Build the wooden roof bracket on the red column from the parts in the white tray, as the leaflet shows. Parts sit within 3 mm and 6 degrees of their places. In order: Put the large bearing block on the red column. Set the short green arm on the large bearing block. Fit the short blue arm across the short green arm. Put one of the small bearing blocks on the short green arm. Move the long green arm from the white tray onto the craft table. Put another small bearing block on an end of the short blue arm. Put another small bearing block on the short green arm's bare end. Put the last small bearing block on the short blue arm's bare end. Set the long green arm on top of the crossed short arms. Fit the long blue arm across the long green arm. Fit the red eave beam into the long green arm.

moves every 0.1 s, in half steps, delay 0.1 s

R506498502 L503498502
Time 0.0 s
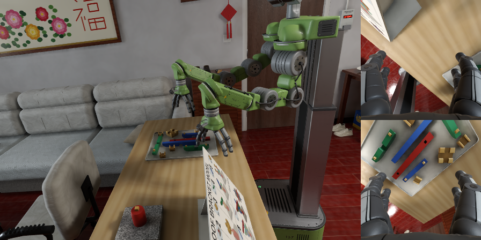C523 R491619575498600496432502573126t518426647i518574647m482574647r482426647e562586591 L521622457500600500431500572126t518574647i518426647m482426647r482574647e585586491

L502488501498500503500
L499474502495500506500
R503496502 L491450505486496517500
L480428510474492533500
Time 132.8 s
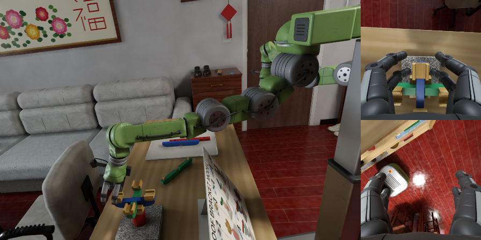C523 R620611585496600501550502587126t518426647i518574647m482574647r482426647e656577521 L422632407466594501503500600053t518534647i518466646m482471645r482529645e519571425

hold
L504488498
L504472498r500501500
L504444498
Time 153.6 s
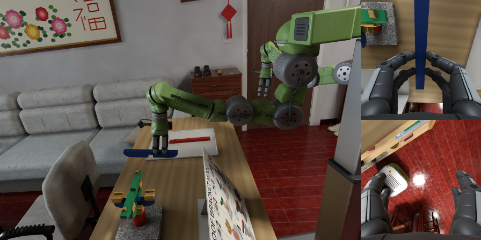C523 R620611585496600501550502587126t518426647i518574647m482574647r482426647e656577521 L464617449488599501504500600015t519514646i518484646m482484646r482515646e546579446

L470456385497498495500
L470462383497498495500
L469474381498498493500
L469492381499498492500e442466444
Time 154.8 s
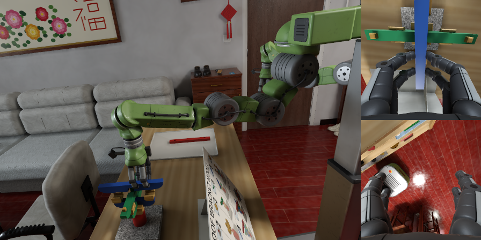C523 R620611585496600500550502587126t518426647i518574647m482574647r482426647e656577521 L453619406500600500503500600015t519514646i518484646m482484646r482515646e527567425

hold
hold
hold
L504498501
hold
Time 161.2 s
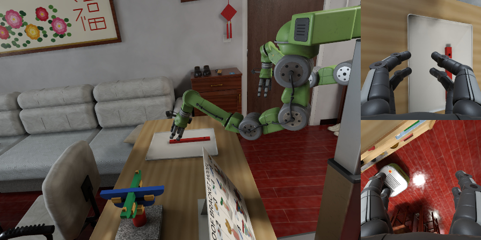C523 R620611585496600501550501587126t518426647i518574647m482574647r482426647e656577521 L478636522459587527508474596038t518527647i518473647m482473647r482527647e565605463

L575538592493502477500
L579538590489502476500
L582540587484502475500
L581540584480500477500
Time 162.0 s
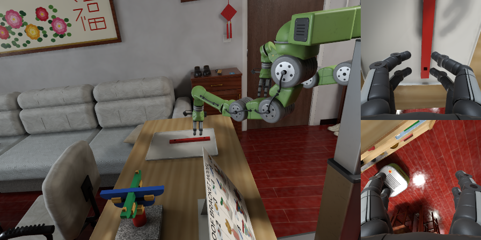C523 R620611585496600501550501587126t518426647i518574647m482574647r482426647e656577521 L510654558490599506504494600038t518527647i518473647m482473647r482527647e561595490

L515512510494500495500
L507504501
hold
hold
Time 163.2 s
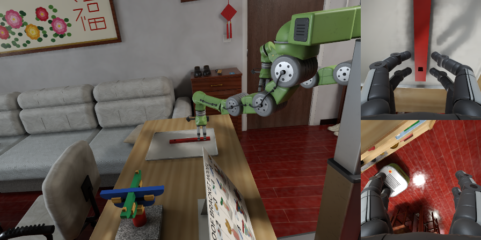C523 R620611585496600501550502587126t518426647i518574647m482574647r482426647e656577521 L514666561496600500504501600038t518527647i518473647m482473647r482527647e559592496

hold
L504500498
hold
hold
hold
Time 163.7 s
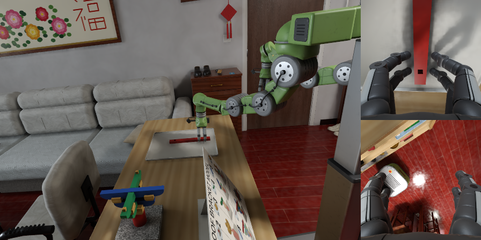C523 R620611585496600501550502587126t518426647i518574647m482574647r482426647e656577521 L515668561495600500504500600038t518527647i518473647m482473647r482527647e559593496

hold
L501496496
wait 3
Lt500495500i500505500m500505500r500494500
hold
Lt500495500i500505500m500505500r500494500
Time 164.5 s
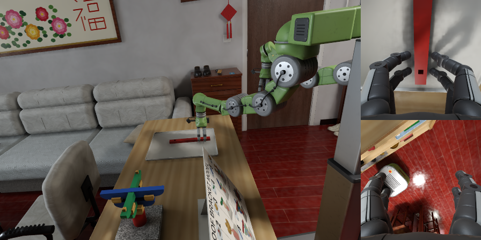C523 R620611585496600501550502587126t518426647i518574647m482574647r482426647e656577521 L514668561495600500504500600033t518524647i518476647m482476647r482524647e559593496

Lt500495500i500505500m500505500r500494500
Lt500495500i500505500m500505500r500494500
Lt500495500i500505500m500505500r500494500
L502498497t500497499i500505498m500505498r500495498
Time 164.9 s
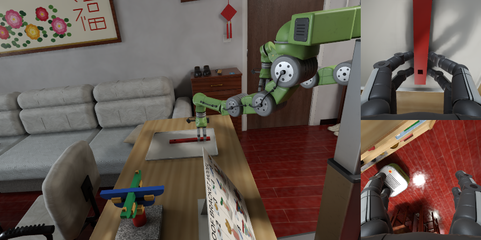C523 R620611585496600501550502587126t518426647i518574647m482574647r482426647e656577521 L514667561495600500504500600024t519519647i518480647m482480647r482519647e559593496

Lt500493497i500512495m500511495r500489495
Lt500489495i500518493m500517493r500483492
hold
Li500516494
Lr500484494
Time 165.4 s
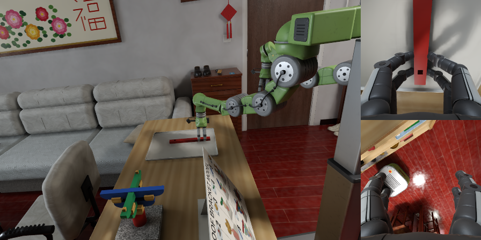C523 R620611585496600501550502587126t518426647i518574647m482574647r482426647e656577521 L514668561495600500504500600021t518518646i518481646m482481646r482518646e559593496

L502486497
L502470497
L494450482503494502500
L477434452508484506500
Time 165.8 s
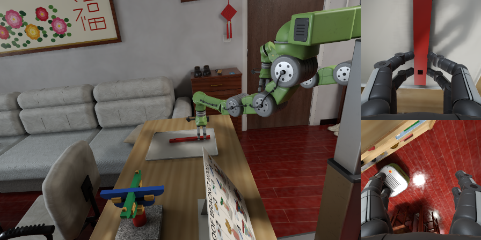C523 R620611585496600501550502587126t518426647i518574647m482574647r482426647e656577521 L514664561495600500504500600021t518518646i518481646m482481646r482518646e559593496

L463430420511476509500
L452436402511470509500
L447444395509466507500
L445448391509464507500
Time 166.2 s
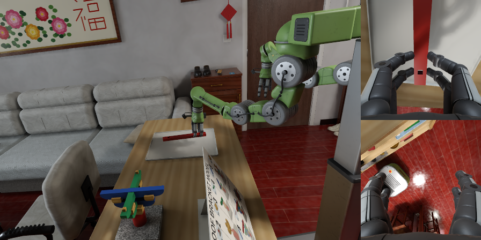C523 R620611585496600500550502587126t518426647i518574647m482574647r482426647e656577521 L506651545489599507486492599021t518518646i518481646m482481646r482518646e562598483

L444452393508464506500
L444454393506464505500
L444452390503464505500
L444452390503464505500
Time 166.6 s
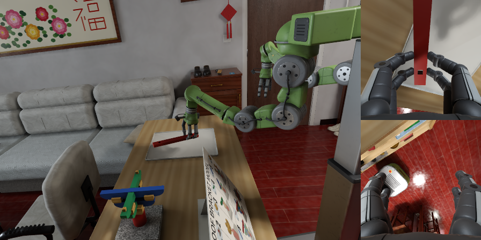C523 R620611585496600500550502587126t518426647i518574647m482574647r482426647e656577521 L494641523483598510462484591021t518518646i518481646m482481646r482518646e563600470

L444452390502464504500
L443452392500464503500
L443452392502462501500
L443454392502462501500
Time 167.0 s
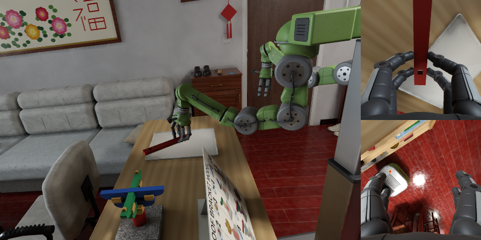C523 R620611585496600500550502587126t518426647i518574647m482574647r482426647e656577521 L482631500478597507440481578021t518518646i518481646m482481646r482518646e560598462

L444452393500464500500
L444452393500466497500
L444452393498466496500
L444452393499464494500
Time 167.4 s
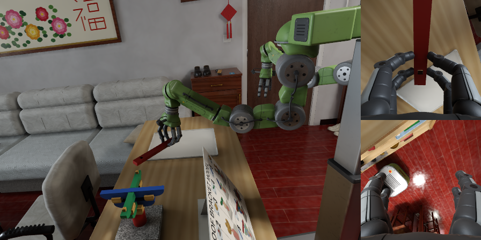C523 R620611585496600501550502587126t518426647i518574647m482574647r482426647e656577521 L470622478479598502422481560021t518518646i518481646m482481646r482518646e552593456

L446450394499464494500
L446452394501464493500
L444454393499464492500
L443456392500464490500
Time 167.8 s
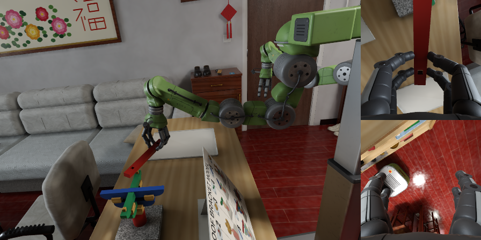C523 R620611585496600501550502587126t518426647i518574647m482574647r482426647e656577521 L458612456484599498408486537021t518518646i518481646m482481646r482518646e540582450

L443468392499464489500
L441486390500464487500
L450512405500470487500
L466540430500478490500
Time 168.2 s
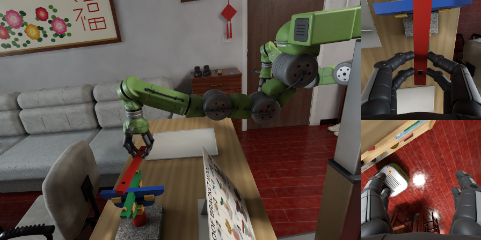C523 R620611585496600501550502587126t518426647i518574647m482574647r482426647e656577521 L446608433496600496401496512021t519518646i518481646m482481646r482518646e525568440

L481552460499486494500
L492544484
L500526497
hold
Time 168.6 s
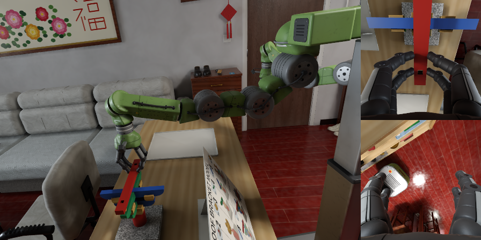C523 R620611585496600501550502587126t518426647i518574647m482574647r482426647e656577521 L442617425501600496400501504021t518518646i518481646m482481646r482518646e518566435

hold
hold
hold
hold
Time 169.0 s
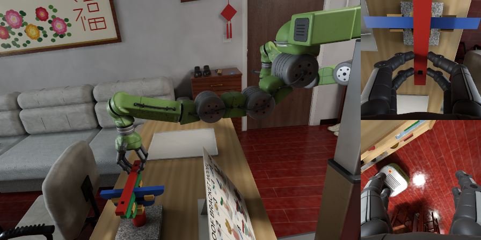C523 R620611585496600501550502587126t518426647i518574647m482574647r482426647e656577521 L442618425500600495400500504021t518518646i518481646m482481646r482518646e518568435

hold
L504498501
hold
hold
L504498498
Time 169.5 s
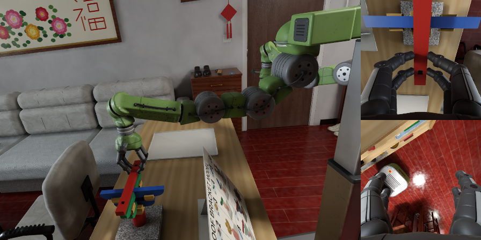C523 R620611585496600501550502587126t518426647i518574647m482574647r482426647e656577521 L442618426500600495400500504021t518518646i518481646m482481646r482518646e518568436

hold
hold
L501500498497498500500
L500506500496498502500
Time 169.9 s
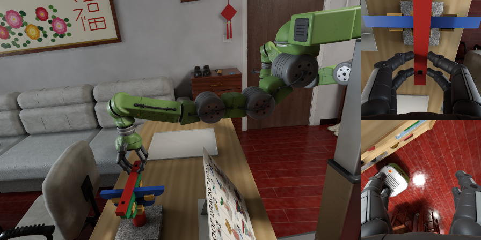C523 R620611585496600501550502587126t518426647i518574647m482574647r482426647e656577521 L442618426500600495400500504021t518518646i518481646m482481646r482518646e518568436

L501508498
L504508498
L504506498
L504508498
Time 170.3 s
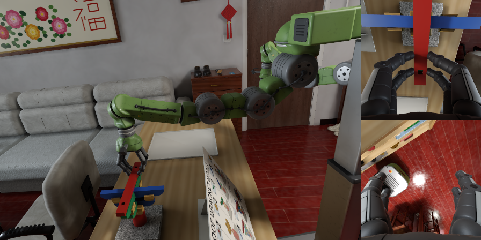C523 R620611585496600501550502587126t518426647i518574647m482574647r482426647e656577521 L441621426499600494400500503021t518518646i518481646m482481646r482518646e518569436

L504508498
L504508498
L504508498
L504506498
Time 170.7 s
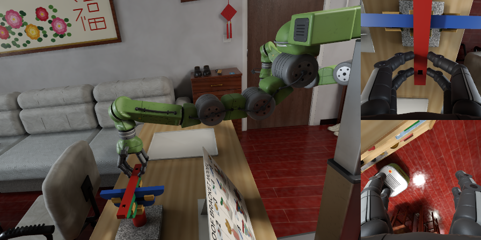C523 R620611585496600501550502587126t518426647i518574647m482574647r482426647e656577521 L442623426499600494400500503021t518518646i518481646m482481646r482518646e519571436

L504502498
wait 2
Lt500495498i500509497m500508498r500492498
Lt500499500i500501500m500501500r500499500
Lt500501500i500499500m500499500r500501500
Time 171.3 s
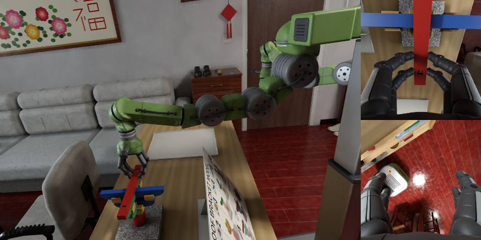C523 R620611585496600501550502587126t518426647i518574647m482574647r482426647e656577521 L442624426499600494400499503021t518518646i518481646m482481646r482518646e519571436

Lt500501500i500498500m500498500r500501500
Lt500502500i500498500m500498500r500502500
L503500500t500502500i500497500m500498500r500502500
Lt500508500i500492500m500492500r500509500
Lt500511500i500489500m500489500r500512500
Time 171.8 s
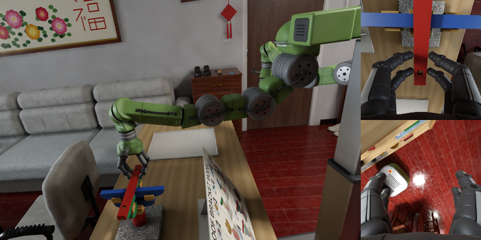C523 R620611585496600501550502587126t518426647i518574647m482574647r482426647e656577521 L442624426499600494400500503029t518522647i518477647m482477646r482521647e519571436

Lt500509500
Lt500505500
hold
hold
L502490497
